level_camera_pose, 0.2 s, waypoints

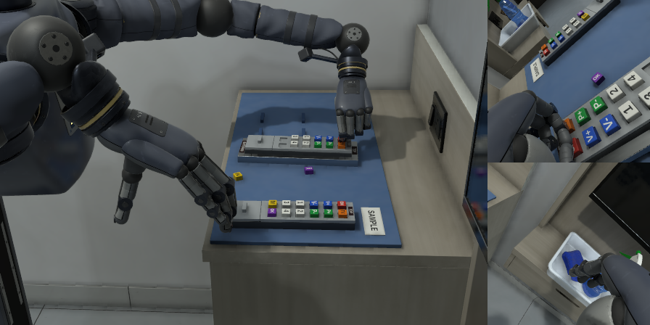R -91 382 610, 0 100 0, 100 0 0, 96, tips 15 -12 123, 21 106 124, 4 106 125, -13 107 122, -28 104 102. L 198 604 1233, 1 100 -5, 12 5 99, 0, tips 17 -40 104, 20 -51 105, 6 -43 75, -10 -40 66, -21 -39 60. Base. Camera 643, -1 47 89, 100 3 0
R477596402500600500600500500096t500500500i500500500m500500500r500500500l500500500 L550651558501600495512505599000t500500500i500500500m500500500r500500500l500500500 B500500500

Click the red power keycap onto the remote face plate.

R479596403500600500600500500096 L549654559500600496514504599001t500502503i500500504l501500500
